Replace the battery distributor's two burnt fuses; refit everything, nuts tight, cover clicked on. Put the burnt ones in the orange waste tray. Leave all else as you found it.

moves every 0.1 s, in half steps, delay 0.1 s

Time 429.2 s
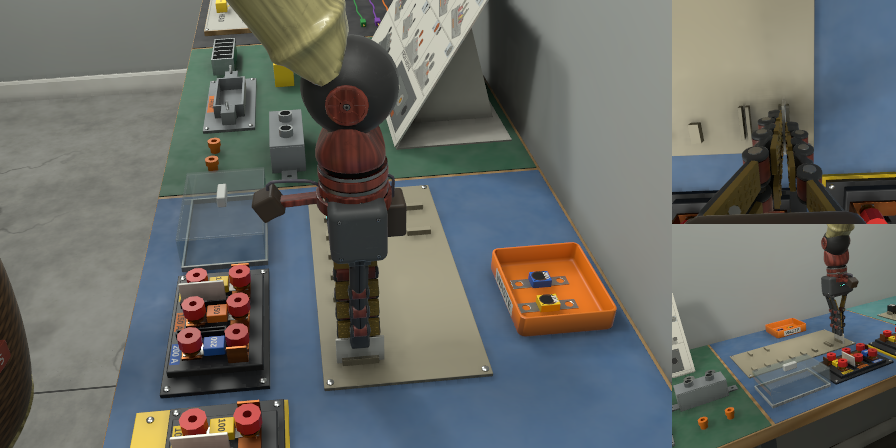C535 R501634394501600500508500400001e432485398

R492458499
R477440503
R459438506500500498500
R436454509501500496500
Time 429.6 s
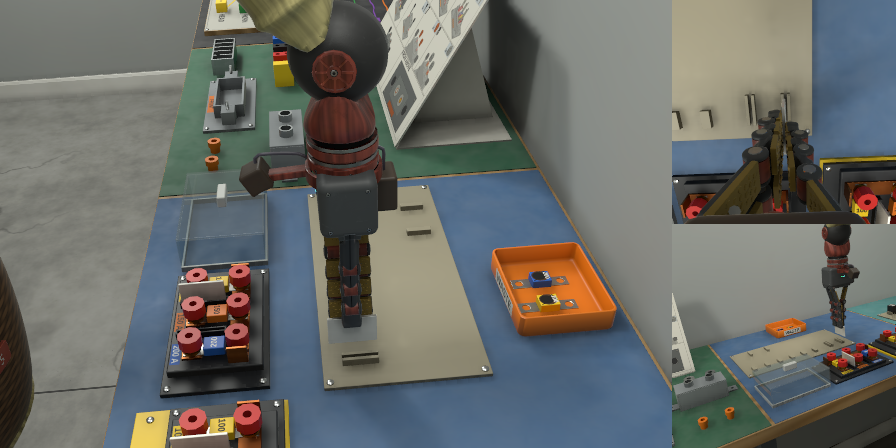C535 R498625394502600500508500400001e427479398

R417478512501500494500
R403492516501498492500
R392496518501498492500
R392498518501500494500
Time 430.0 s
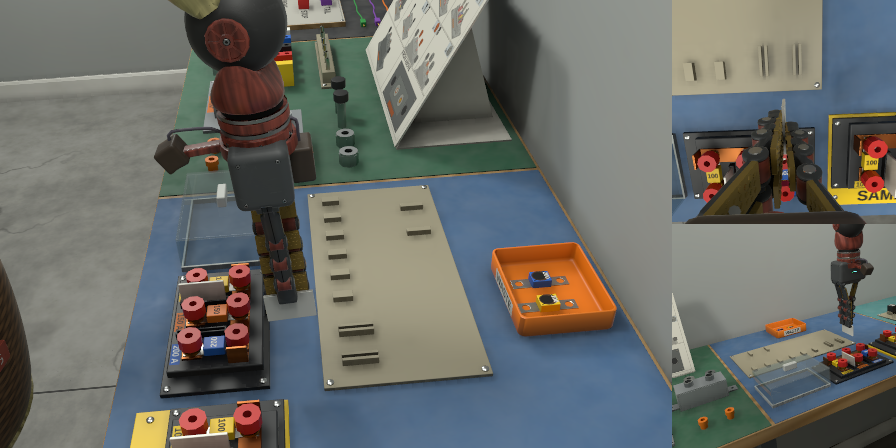C535 R480621398508600500509500400001e413469400

R399500515501500494500
R417506512501500496500
R436516511503500496500
R459528506
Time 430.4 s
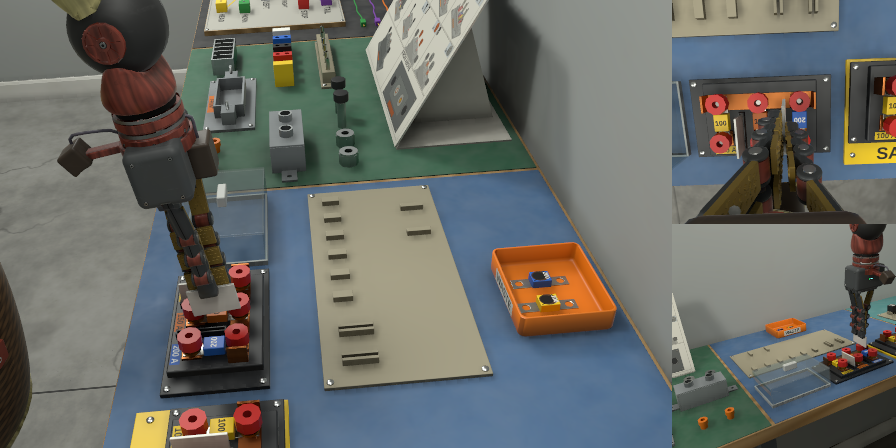C535 R460622401513599501509499400001e398463402

R480532501
R492520499
R496504499
R496496499
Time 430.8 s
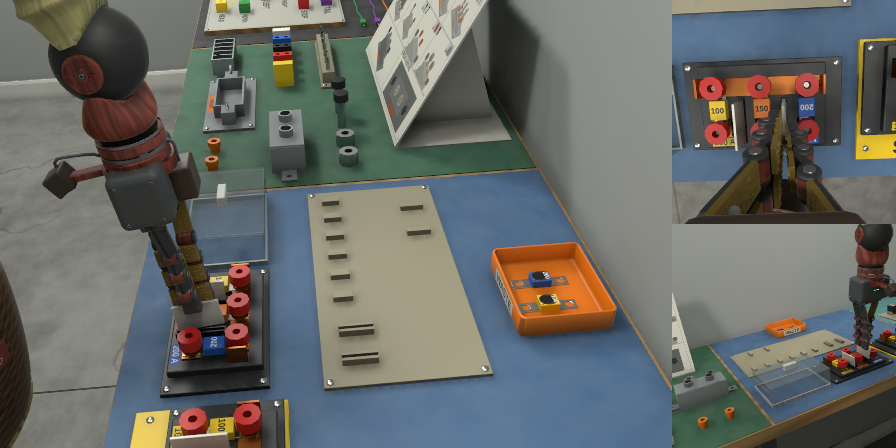C535 R456628402513599501509500400001e400465402

hold
hold
hold
R498500498500502498500
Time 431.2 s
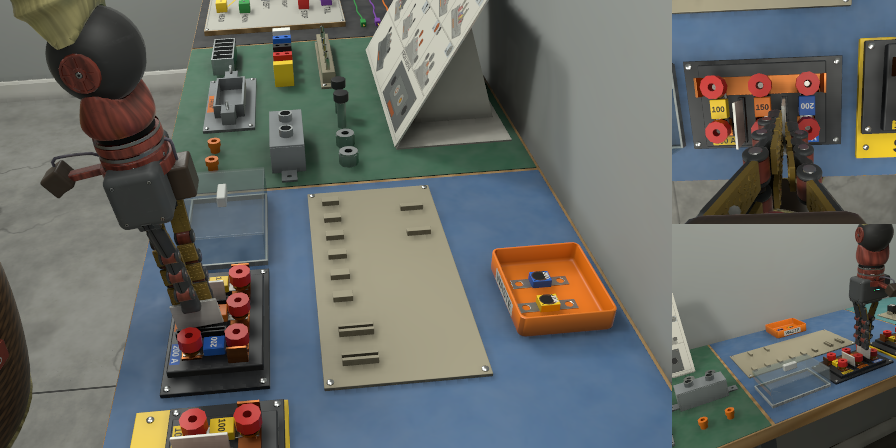C535 R456628402513599501509500400001e400465402

R498504498
R496506497
R494504497
R494500499500500502500
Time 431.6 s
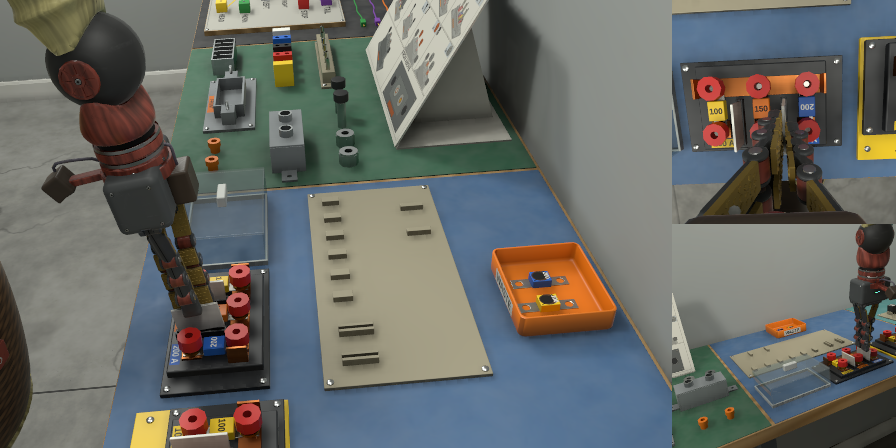C535 R456629402514599501508500400001e400466402

R498500500499500508500
R502500498498500516500
R505504497497500518500
R502504498498500514500
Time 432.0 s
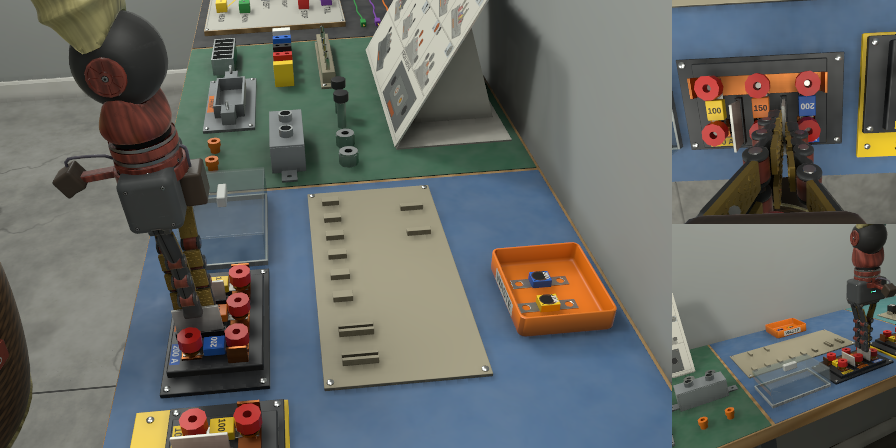C535 R456630402505600500508500400001e404467402

R500504498
R498502498
R498500498502500500500
hold
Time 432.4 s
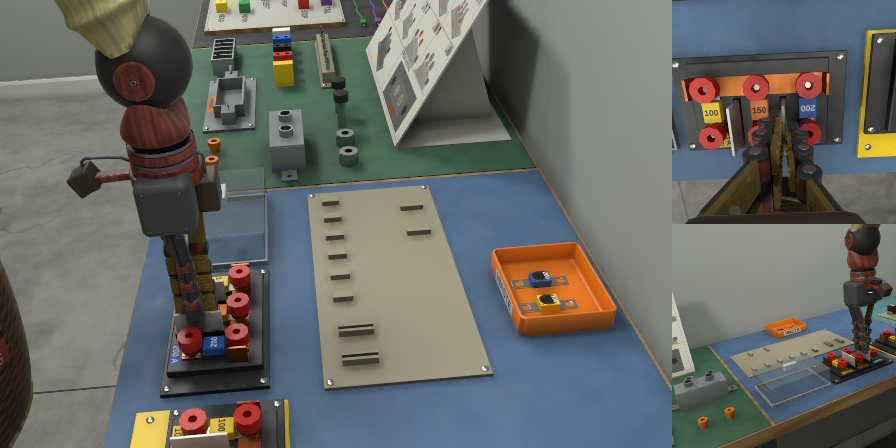C535 R457631402501600500508500400001e407469402

hold
hold
R498496500500500500510
R498496500500500500508
hold
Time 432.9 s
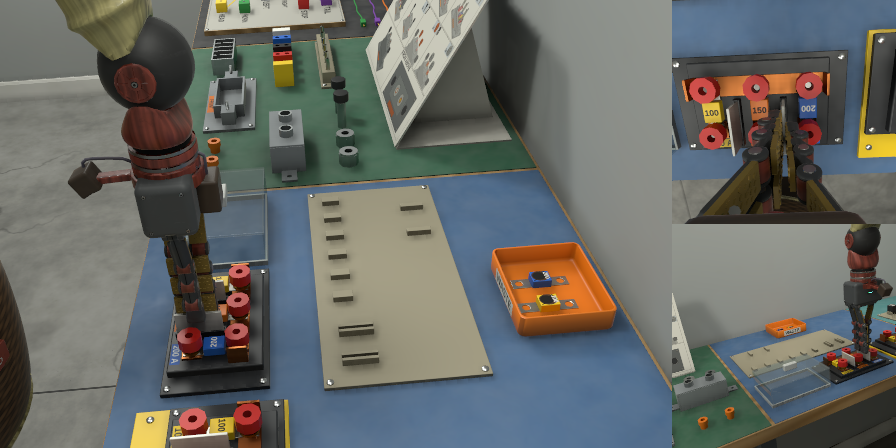C535 R457631402500600500508500400001e408469402

R498498498
hold
hold
hold
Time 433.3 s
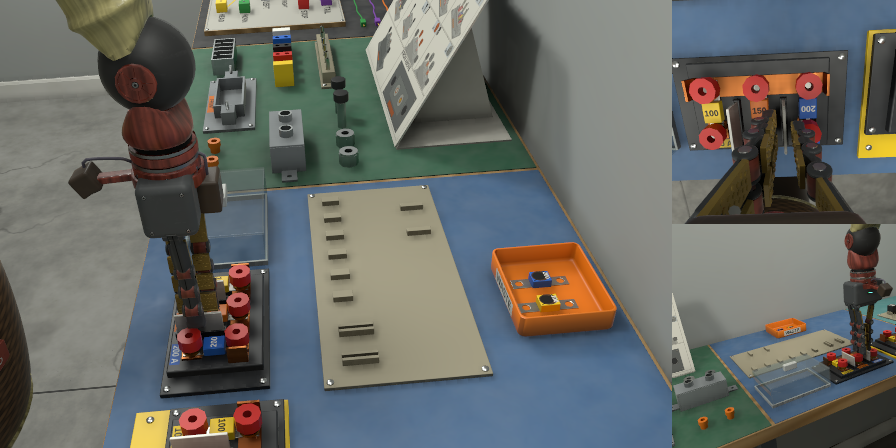C535 R457631402500600500508500400014e408469402

hold
hold
hold
R496478499500498498500
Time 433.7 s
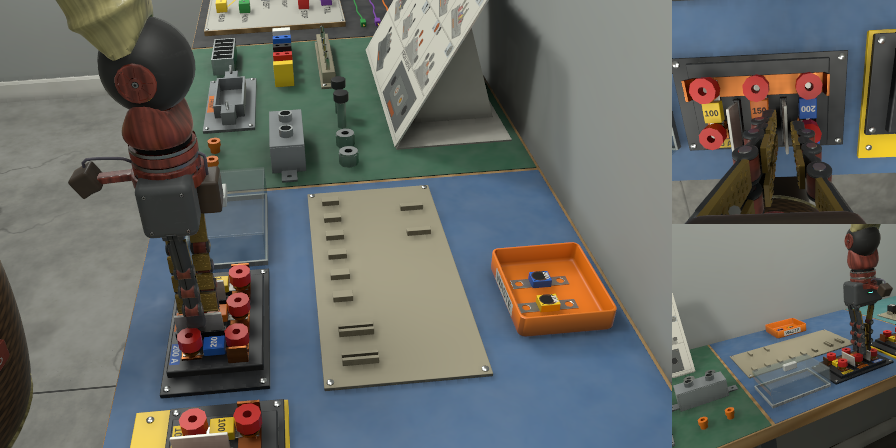C535 R457631402500600500508500400014e408469402

R497458506500494498518
R497446520500484500500
R495448536500470502500
R498462552500456500500
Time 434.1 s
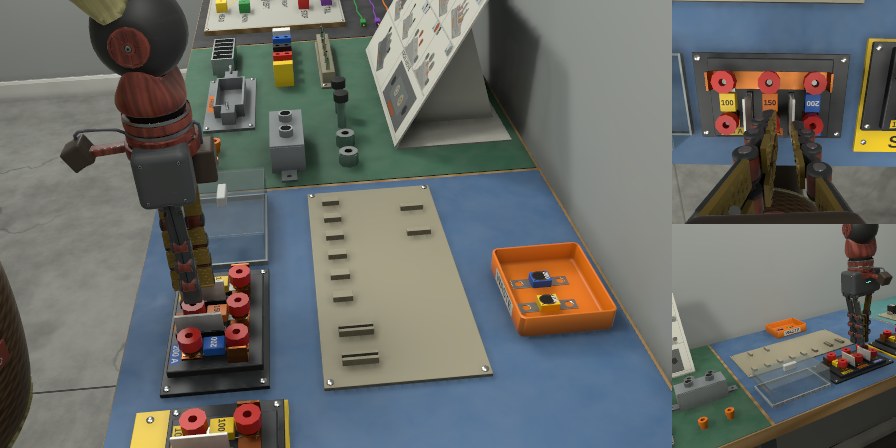C535 R456623405501600500517500401015e402465403

R499480564500446500500
R497492574500438500500
R498492581500434500500
R498492583500430500500
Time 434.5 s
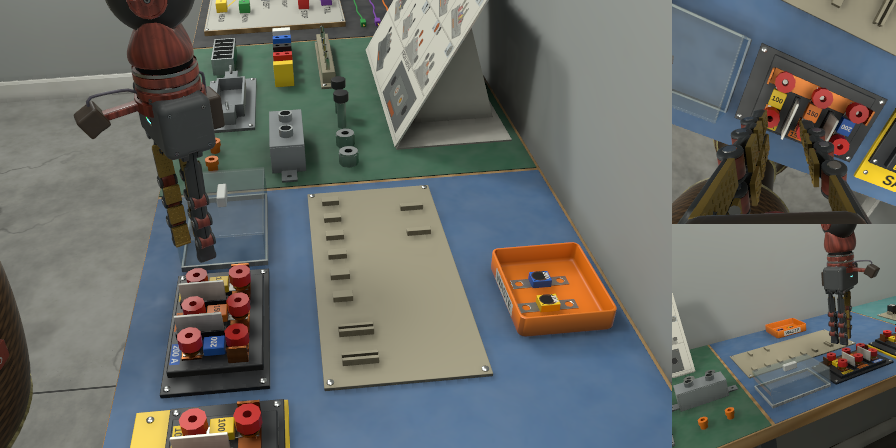C535 R456619420501600499556499417032e399462409

R498492583502428500500
R496492584502430500500
R496492582502432500500
R497492578502434500500
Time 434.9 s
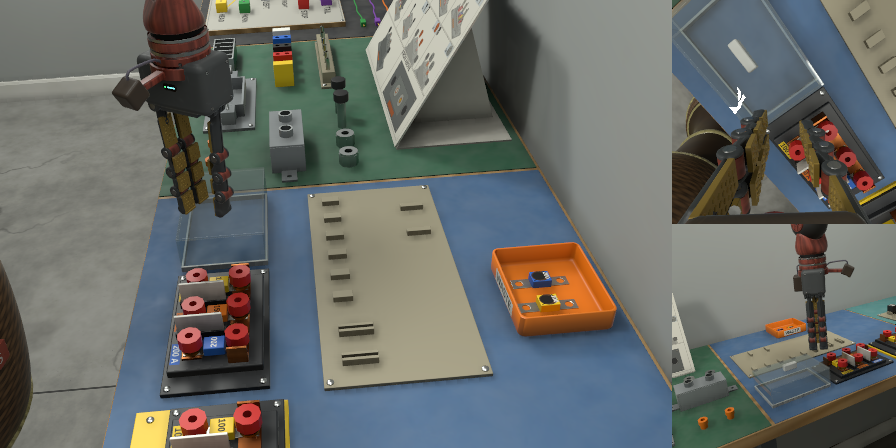C535 R456618439501600499590499457032e399463418

R497492574502438500500
R497498562502448500500
R497506546502460502500
R498518528502474500500
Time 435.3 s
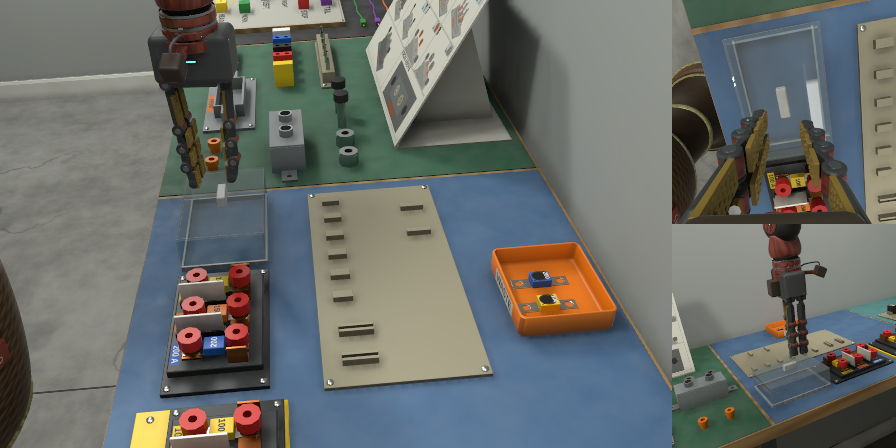C535 R456618454501600499600499499032e399464425

R500528514502486500500
R497520504
hold
R498496498500500498500
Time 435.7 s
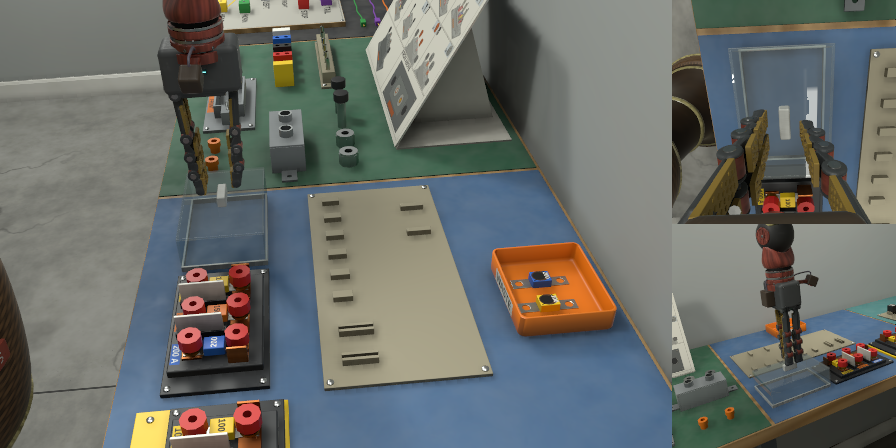C535 R456623458500600499600500508032e403467429

hold
hold
R498508500
R498518500
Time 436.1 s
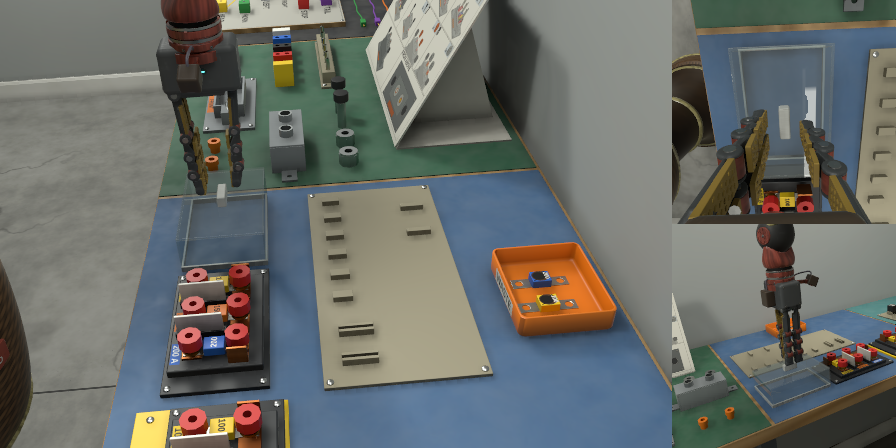C535 R456623458501600499600499509032e403467429

R498522498
R498518498502500500500
R498510500
hold
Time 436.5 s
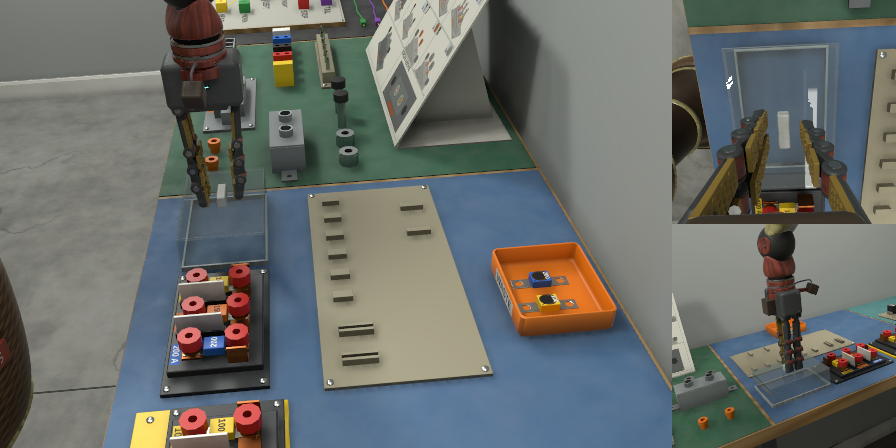C535 R457628458500600500600500508032e406470430

hold
R496496497500500500468
hold
hold
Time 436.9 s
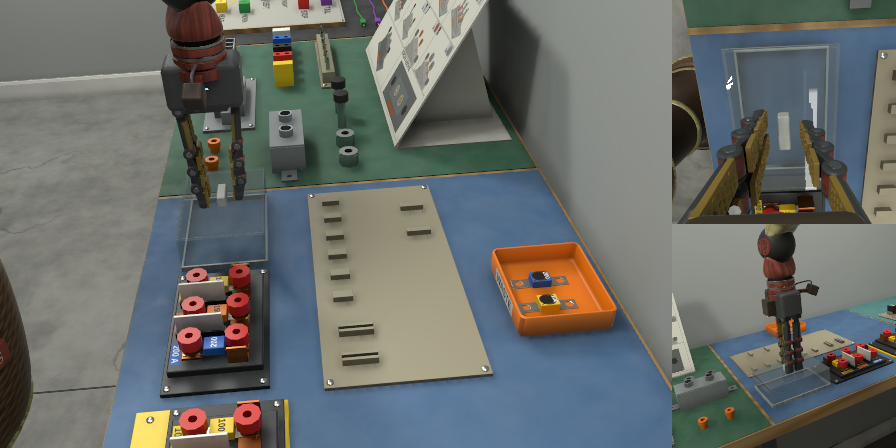C535 R456628458500600500600500508032e406470430

hold
hold
hold
hold
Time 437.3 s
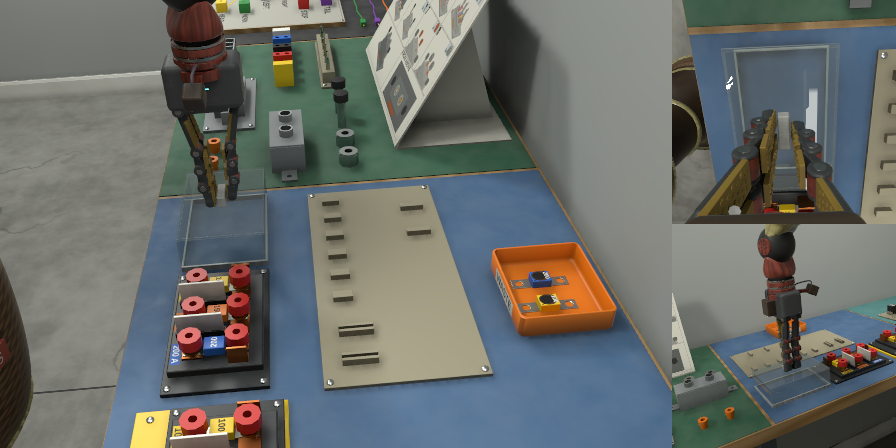C535 R457628458500600500600500508011e406470430

hold
hold
hold
hold
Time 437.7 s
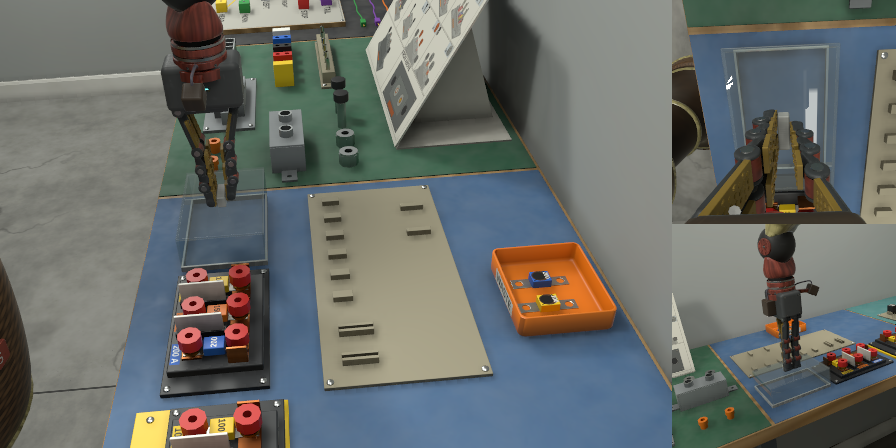C535 R456628458500600500600500508011e406470430

hold
R498476498
R499454496
R499434482
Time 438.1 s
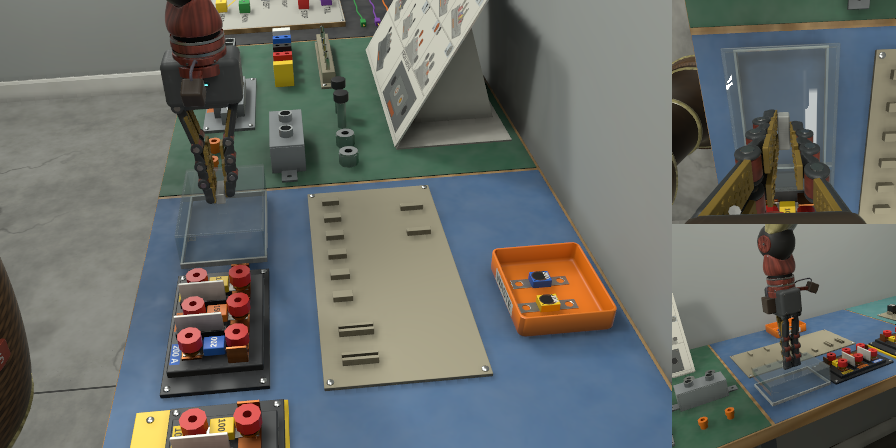C535 R457625458500600500600500508011e405469430

R498430461
R501448437498500498500
R504472416
R505490396498500498500
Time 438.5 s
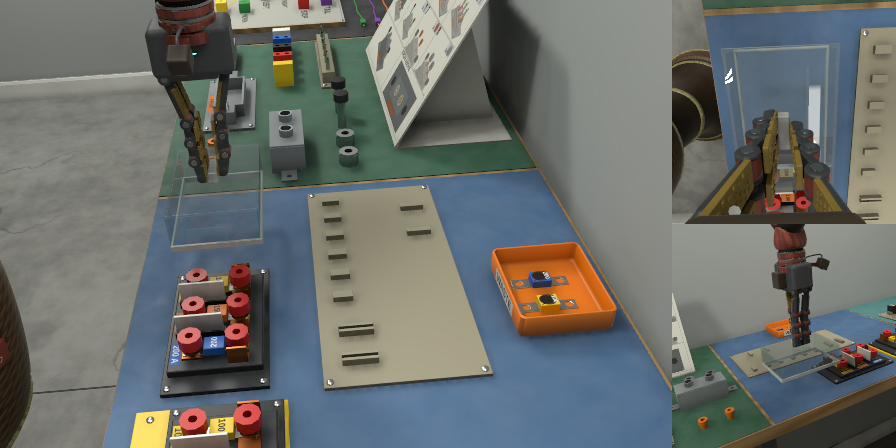C535 R457613448502600500600498509011e397462422

R509494384496500497500
R505498383496500497500
R504500389496500497500
R504510406496500497500
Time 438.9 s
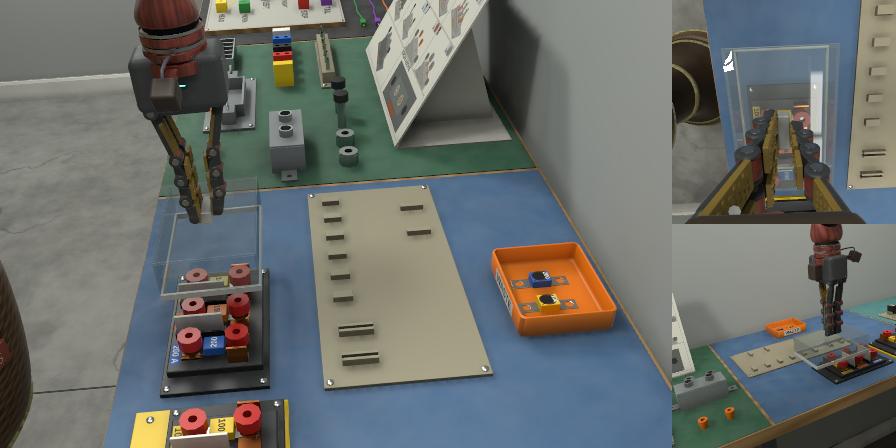C535 R458613424503600500600497509011e395460412

R503522428496500497500
R500534456496500497500
R499538478
R497524492
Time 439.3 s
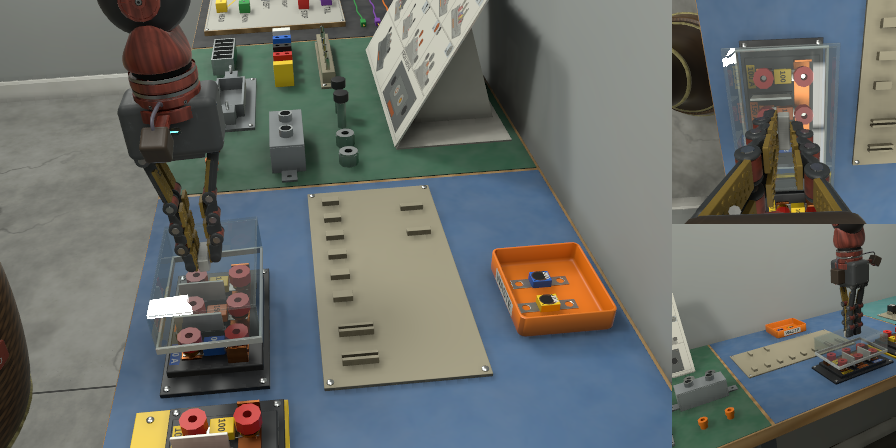C535 R459619410504600498600496508011e398461406

R498506498
hold
hold
R496498497
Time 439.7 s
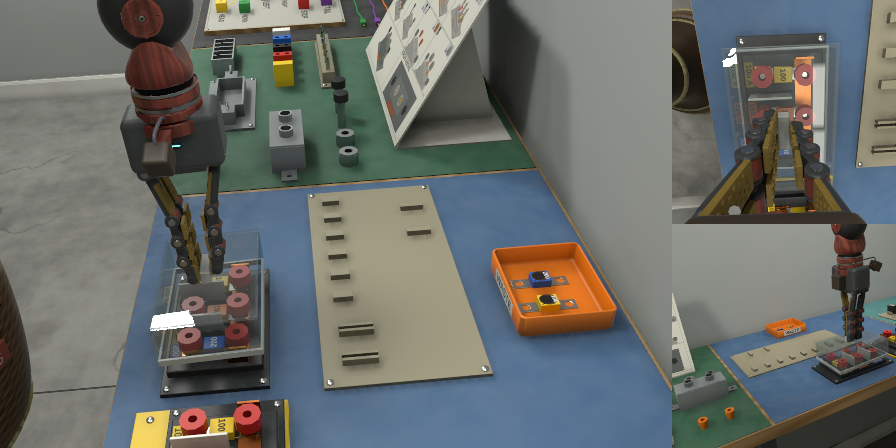C535 R459621410505600498600496509011e400463406

R498502498
R498506498
R498508498498502500500
R498506498
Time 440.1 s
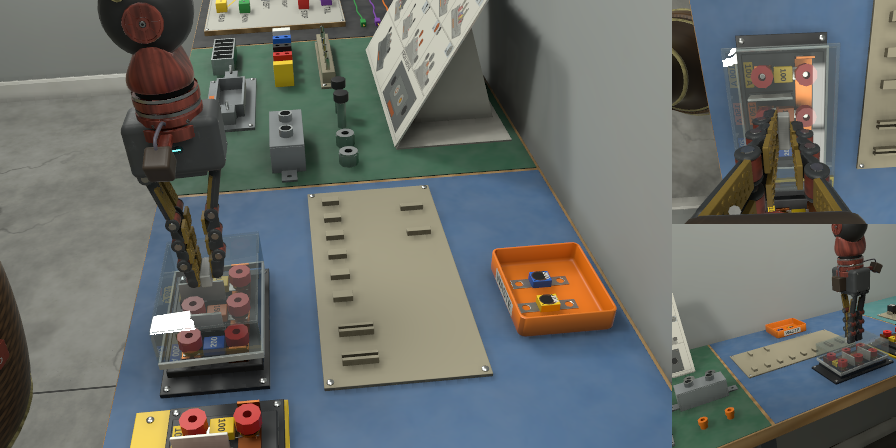C535 R459622410505600498600496508011e401464406

R501502496
R503498494
R503500494502500502500
R503502496503500505500
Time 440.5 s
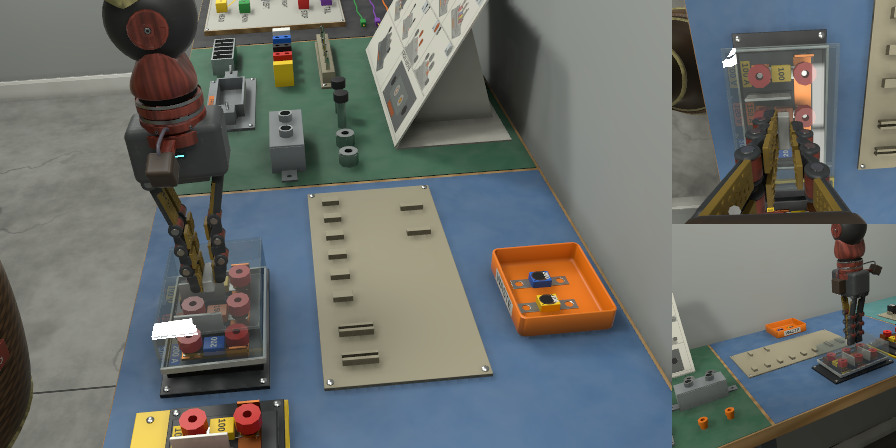C535 R460624409504600497600496508011e403465407

R501504496503500505500
R500504498
R498504498502500500500
R496502499
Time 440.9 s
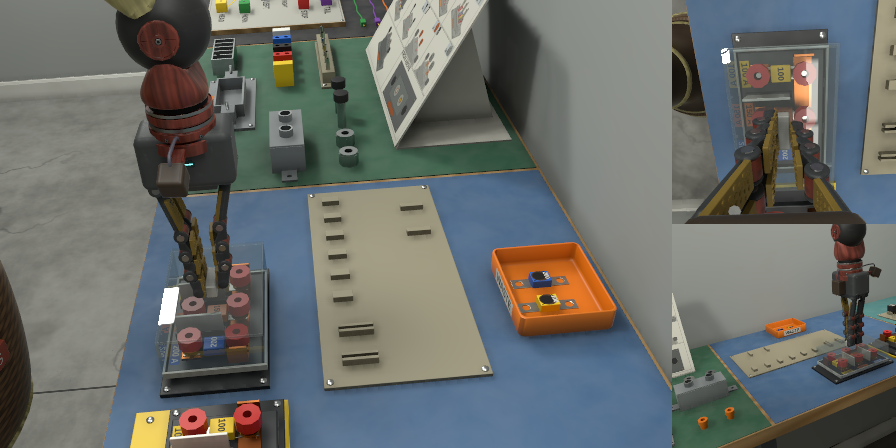C535 R461625409501600499600499508011e406466406

R496500497500500500500
hold
hold
hold
R498502500
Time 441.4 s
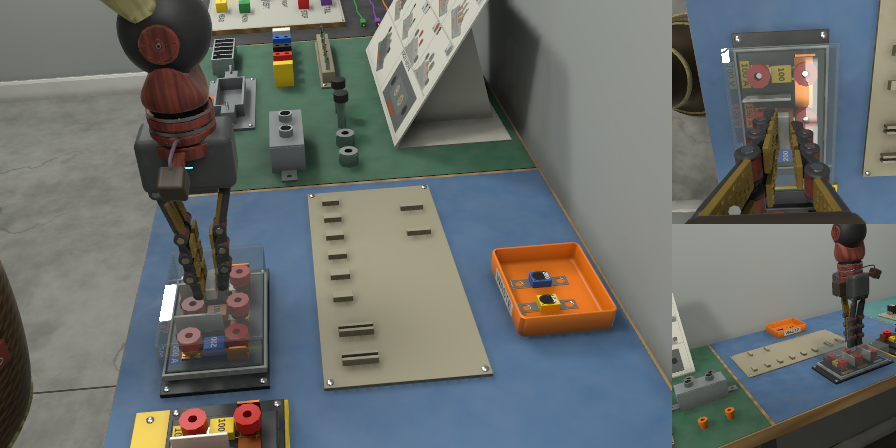C535 R461626409501600500600499508011e406466406

R498508500
R498512498
R496518497
R496524497
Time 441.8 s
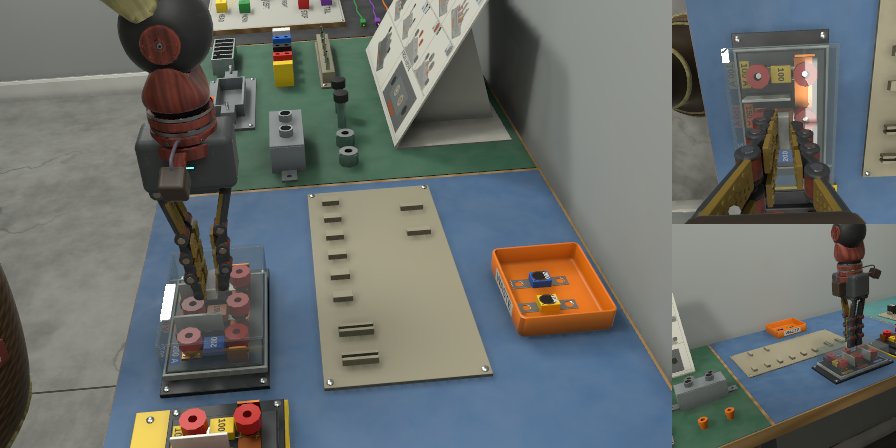C535 R461626409501600500600499508011e407467406

R496528497
hold
hold
R498518498
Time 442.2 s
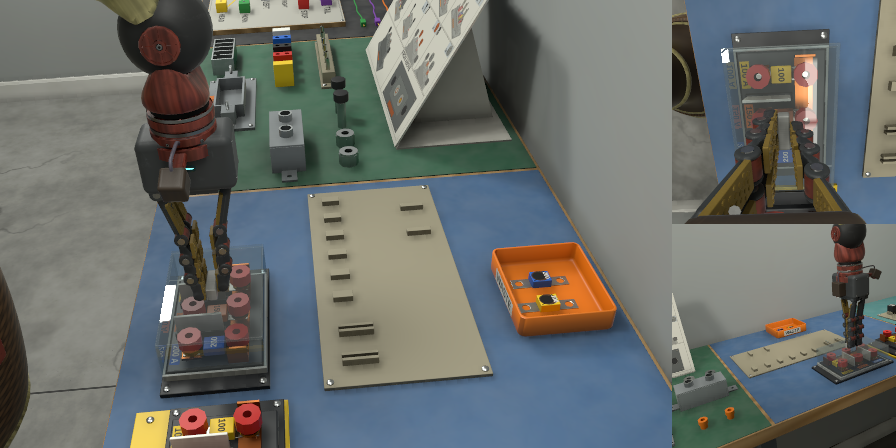C535 R461626409501600500600499508011e408467406

R496510497
R496502497
R496494497
hold
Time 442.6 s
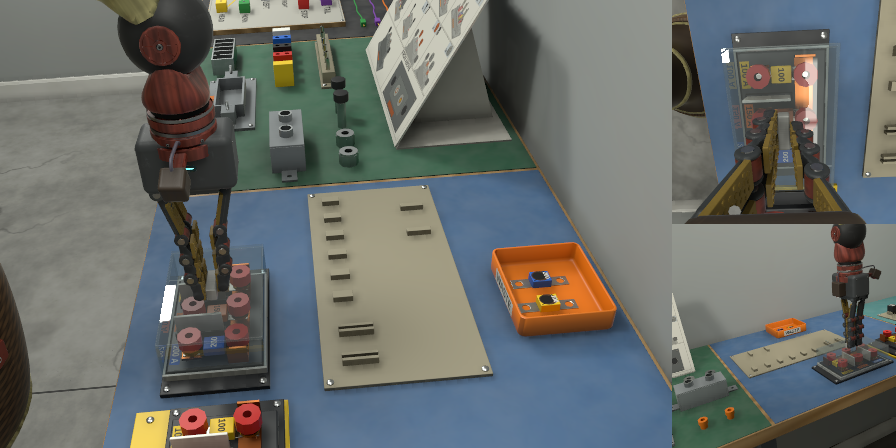C535 R461626409501600500600499508011e407467406

R498492498
hold
hold
R498494498
R498496498500500500521
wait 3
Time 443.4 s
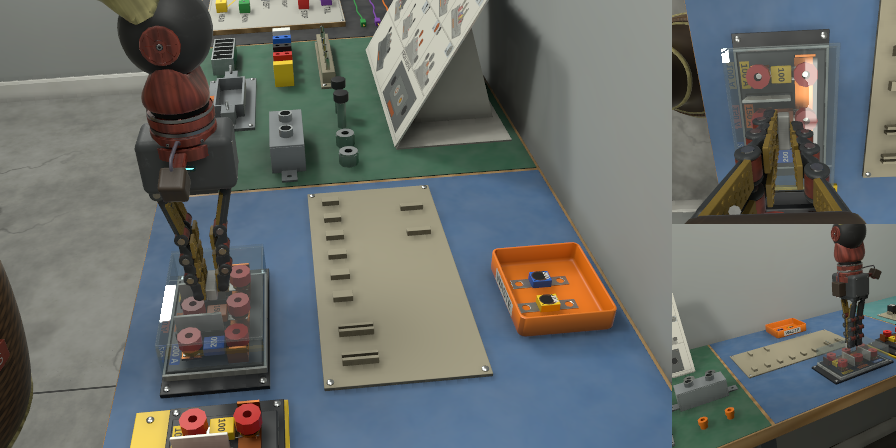C535 R461626409501600500600499508011e407467406

hold
R496500499
hold
hold
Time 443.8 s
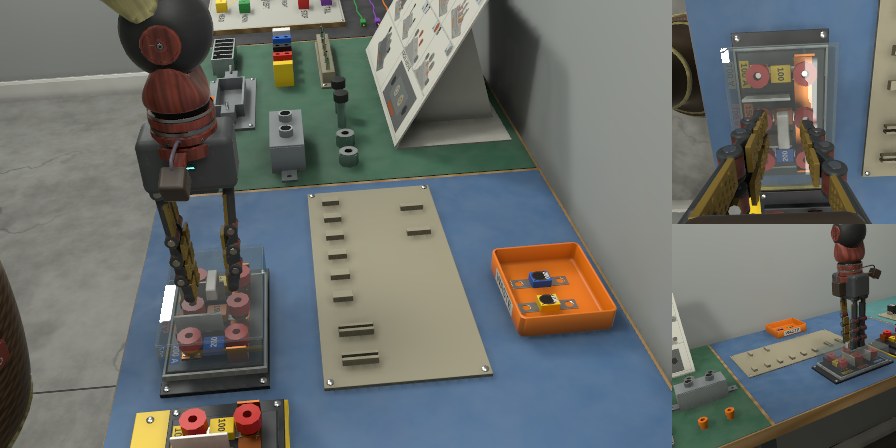C535 R461626409501600499600499508032e407467406

R496494497
R496480497
R496464497
R494444499
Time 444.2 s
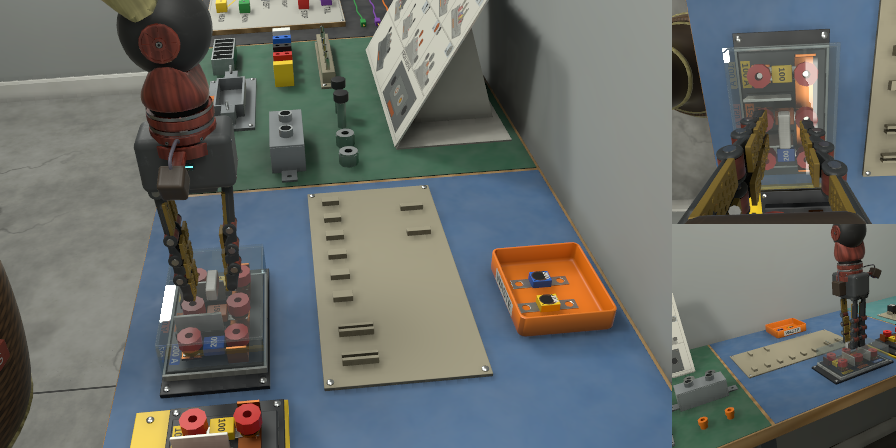C535 R460625409500600499600500508032e405466406

R490428499500500500528
R476416497
R458416494
R447426492
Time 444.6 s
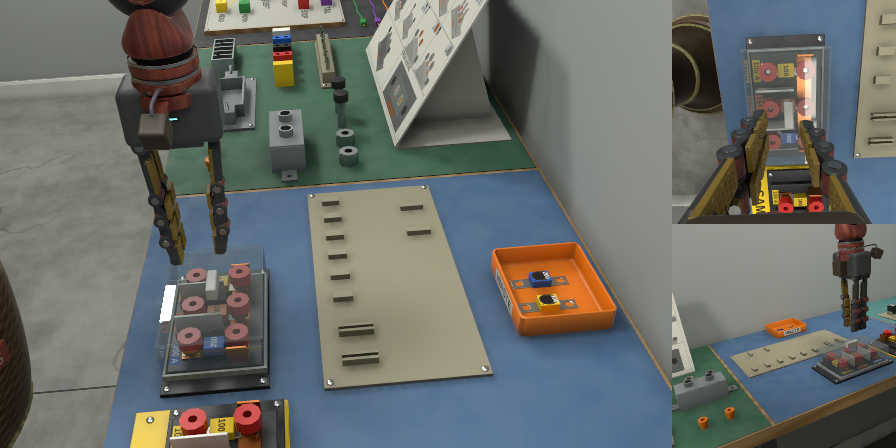C535 R458611409501600499600499508032e393458405

R444442494
R454460495
R466474495
R482486495
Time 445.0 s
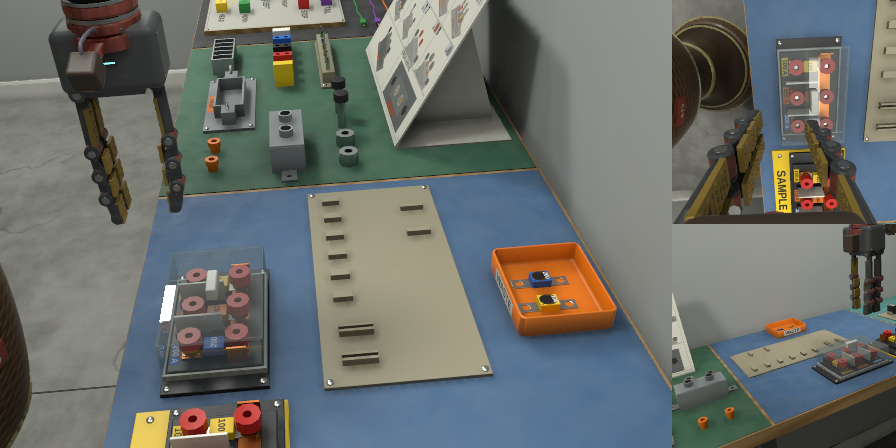C535 R447598408501600499600499508046e376452404

hold
hold
hold
R496496499
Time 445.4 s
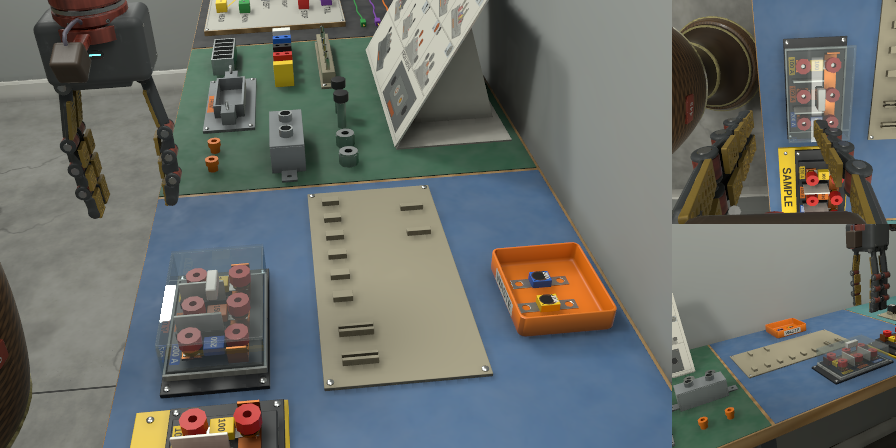C535 R446597408501600499600499508060e373451404

hold
hold
hold
hold
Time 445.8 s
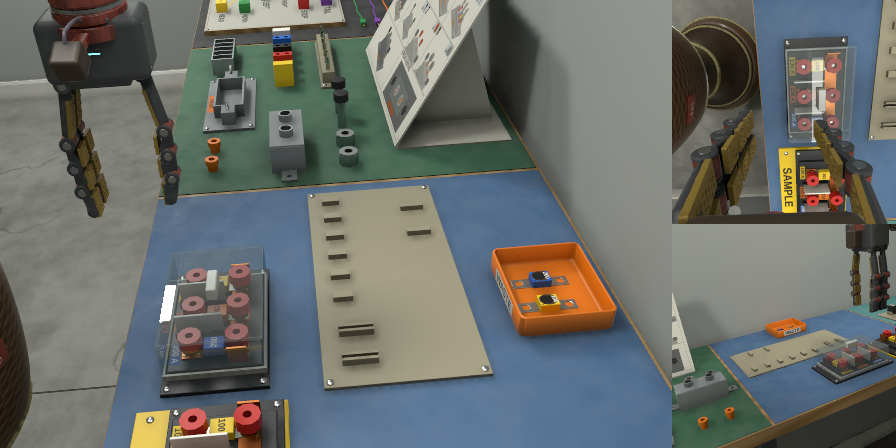C535 R445596408501600499600500508060e373451404

hold
hold
hold
hold
